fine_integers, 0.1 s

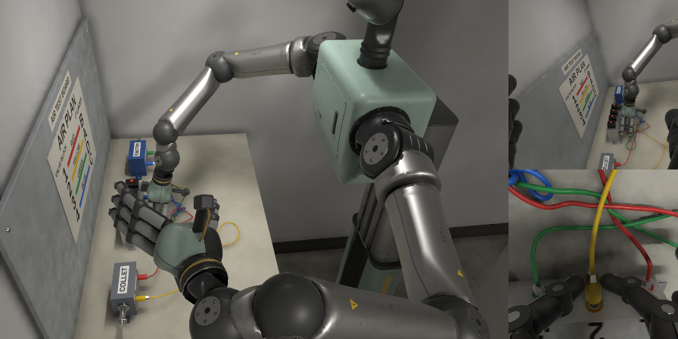R 606 -178 928, 27 6 -96, -7 100 5, 12, tips 0 -16 144, 23 78 145, 0 14 146, -23 80 144. L 511 360 1484, 28 -96 -10, -91 -23 -34, 126, tips 0 76 145, 23 -74 147, 0 -74 147, -23 -74 147. Base. Camera 472 839 1939, -15 -76 -63, -99 15 5
60613,-17838,92763,-850,28644,781,1214,0,-1604,14410,2303,7777,14488,0,1380,14575,-2303,8044,14447,51093,35950,148400,13428,-14338,15877,12610,0,7573,14486,2303,-7409,14653,0,-7409,14653,-2303,-7409,14653,0,0,0

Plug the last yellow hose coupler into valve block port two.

60211,-17811,92489,-856,28655,778,1583,0,-1804,14410,2303,7842,14449,0,1580,14575,-2303,7985,14460,51091,35935,148396,13423,-14351,15890,12610,0,7576,14485,2303,-7410,14652,0,-7410,14652,-2303,-7410,14652,-2,1,0
